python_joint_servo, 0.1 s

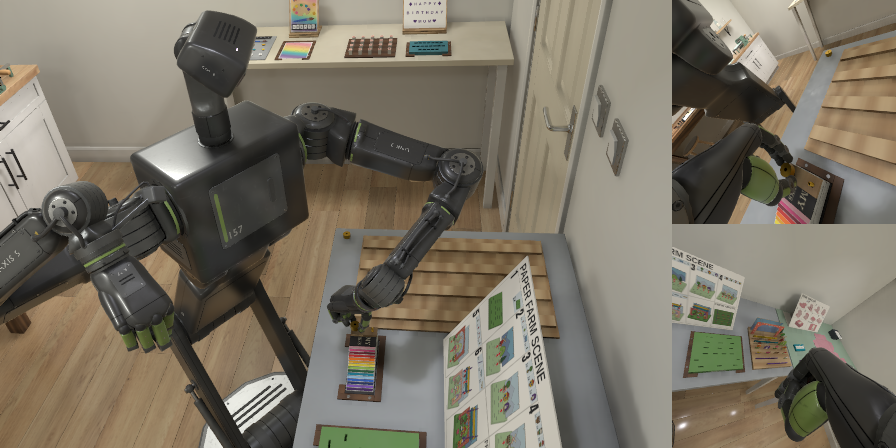R joints 120 86 -69 136 100 -100 51, 302 -308 420, 0 0 -100, 100 0 0, 0, tips 21 44 80, 18 46 124, 6 44 74, -10 40 66, -22 38 60. L joints 76 32 -105 112 106 -80 -102, 252 107 71, 1 1 -100, 100 2 1, 19, tips 15 -30 124, 23 -62 125, 6 -65 125, -11 -43 56, -22 -42 51. Torso joints 470. Base. Camera 914 -488 1069, -59 51 -63, 69 72 -7
right.servo_j([2.099, 1.497, -1.207, 2.379, 1.745, -1.747, 0.896])
right.gripper.move(0.000)
right.move_thumb(0.021, 0.044, 0.080)
right.move_index(0.018, 0.046, 0.124)
right.move_middle(0.006, 0.044, 0.074)
right.move_ring(-0.010, 0.040, 0.066)
right.move_little(-0.022, 0.038, 0.060)
left.servo_j([1.319, 0.557, -1.830, 1.960, 1.852, -1.401, -1.782])
left.gripper.move(0.019)
left.move_thumb(0.015, -0.030, 0.124)
left.move_index(0.023, -0.062, 0.125)
left.move_middle(0.006, -0.065, 0.125)
left.move_ring(-0.011, -0.043, 0.056)
left.move_little(-0.022, -0.042, 0.051)
torso.move(0.470)
base.move(0.000, 0.000, 0.000)

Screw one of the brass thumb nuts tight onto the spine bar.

right.servo_j([2.099, 1.498, -1.207, 2.379, 1.745, -1.747, 0.895])
right.move_index(0.017, 0.048, 0.124)
right.move_ring(-0.010, 0.040, 0.067)
left.servo_j([1.270, 0.722, -1.783, 2.039, 1.825, -1.200, -1.490])
left.gripper.move(0.018)
left.move_index(0.023, -0.061, 0.125)
left.move_little(-0.021, -0.041, 0.051)
